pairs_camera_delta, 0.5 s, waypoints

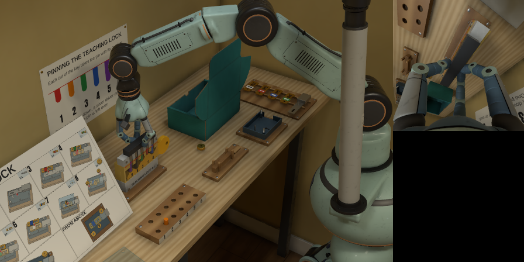R -164 25 1644, 9 80 59, -81 -29 51, 13, tips 0 -23 146, 6 9 141, -4 9 142. Base. Camera 1101, 0 -82 -57

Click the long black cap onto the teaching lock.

position x=+0 y=+16 z=+11 rotation rx=-0.2 ry=-0.4 rz=+0.3 grip=-13 thumb thumb_x=+0 thumb_y=+28 thumb_z=-16 index index_x=-19 index_y=-16 index_z=-16 middle middle_x=+20 middle_y=-18 middle_z=-19 | base forward=+0 left=+0 turn_left=+0.0
